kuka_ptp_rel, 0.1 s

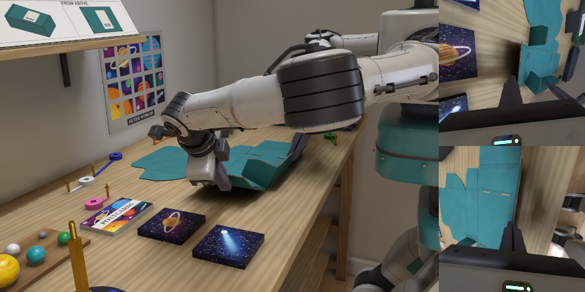R joints 88 17 -97 132 -118 96 26, 349 -37 851, 41 -1 -91, -91 2 -41, 2. L joints 98 72 -112 104 -52 58 -153, 428 230 858, 3 -64 -77, 20 -75 63, 0. Torso joints 299. Base. Camera 65 983 1216, 42 -85 -31, -90 -43 -4

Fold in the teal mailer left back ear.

R: PTP_REL {A1 0.21, A2 -0.01, A3 0.30, A4 0.09, A5 0.38, A6 0.17, A7 0.00}
R: GRIP(0.0)
L: PTP_REL {A1 4.07, A2 -1.01, A3 -2.59, A4 1.03, A5 0.98, A6 -0.19, A7 0.20}
L: GRIP(0.5)
SET_torso({t1 -2.0})
